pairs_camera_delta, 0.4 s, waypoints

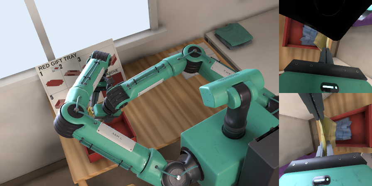R -179 125 1396, -46 52 72, 85 0 53, 9. L -208 49 1439, -21 92 33, -84 1 -55, 2. Base. Camera 2040, -9 -68 -72

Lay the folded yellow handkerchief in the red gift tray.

R: position x=-18 y=+22 z=+12 rotation rx=+0.3 ry=+0.8 rz=+1.4 grip=-4 | L: position x=-17 y=+22 z=+11 rotation rx=+0.3 ry=+0.9 rz=+1.4 grip=+2 | base forward=+0 left=+0 turn_left=+0.0
